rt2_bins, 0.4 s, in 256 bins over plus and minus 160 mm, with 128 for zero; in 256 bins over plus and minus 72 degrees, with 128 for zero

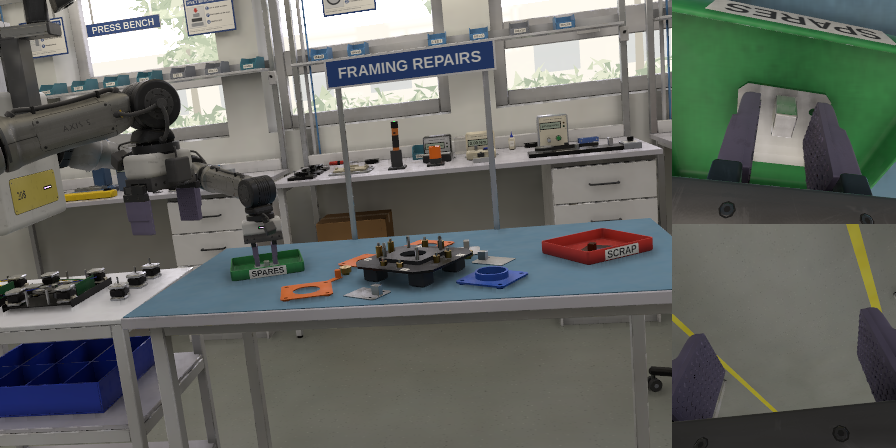R 470 -400 257, 0 0 -100, 47 88 0, 94. L 508 273 31, 0 0 -100, -99 -15 0, 33. Base. Camera 772 -1462 412, -5 98 -18, 99 3 -12

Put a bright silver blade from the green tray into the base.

0 128 128 128 128 128 128 0 128 129 126 128 128 128 255 128 128 128
